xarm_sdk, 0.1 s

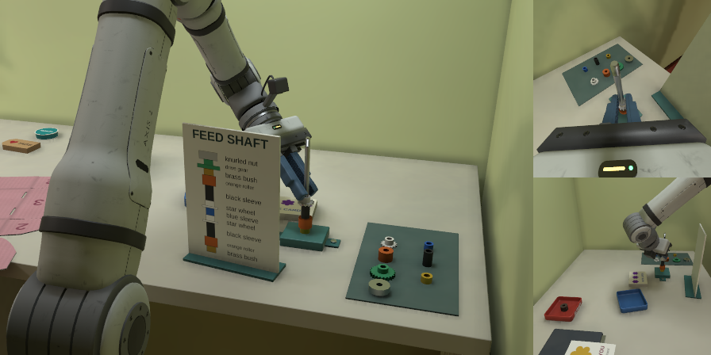R 514 12 88, -20 -74 -64, -96 27 0, 12. Camera -267 -440 483, 77 51 -38, 56 -83 0
arm.set_servo_cartesian([513.6, 11.7, 88.0, -179.7, -50.3, -105.6])
arm.set_gripper_position(95)

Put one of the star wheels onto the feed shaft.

arm.set_servo_cartesian([513.5, 12.7, 86.8, -179.7, -50.3, -105.6])
arm.set_gripper_position(281)
